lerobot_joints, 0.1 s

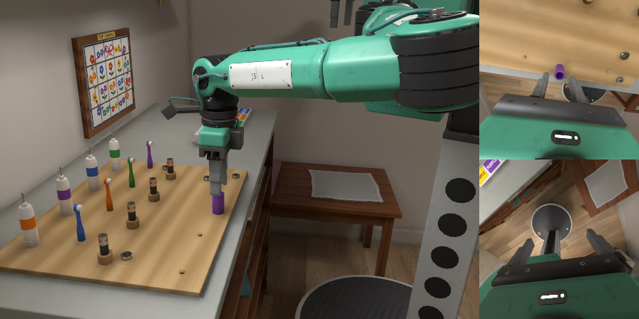R joints 116 45 -75 137 -52 98 -83, 302 -157 337, 0 0 -100, 0 -100 0, 110. L joints 87 116 -99 131 83 -80 37, 269 545 77, 0 1 -100, 38 -93 -1, 42. Torso joints 647. Base. Camera -154 1152 426, 49 -79 -38, -85 -53 2
{"right_j1.pos": 116.4, "right_j2.pos": 45.4, "right_j3.pos": -74.6, "right_j4.pos": 137.5, "right_j5.pos": -51.8, "right_j6.pos": 97.9, "right_j7.pos": -82.6, "right_grip.pos": 100, "left_j1.pos": 86.9, "left_j2.pos": 116.4, "left_j3.pos": -99.1, "left_j4.pos": 130.8, "left_j5.pos": 82.7, "left_j6.pos": -80.1, "left_j7.pos": 37.0, "left_grip.pos": 38, "t1.pos": 646.5, "forward.pos": 0.0, "left.pos": 0.0, "turn_left.pos": 0.0}

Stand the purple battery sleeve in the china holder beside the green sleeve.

{"right_j1.pos": 116.4, "right_j2.pos": 45.4, "right_j3.pos": -74.6, "right_j4.pos": 137.5, "right_j5.pos": -51.9, "right_j6.pos": 97.9, "right_j7.pos": -82.6, "right_grip.pos": 100, "left_j1.pos": 86.7, "left_j2.pos": 116.3, "left_j3.pos": -99.5, "left_j4.pos": 130.7, "left_j5.pos": 82.4, "left_j6.pos": -79.6, "left_j7.pos": 37.1, "left_grip.pos": 38, "t1.pos": 646.5, "forward.pos": -0.1, "left.pos": 0.1, "turn_left.pos": 0.0}
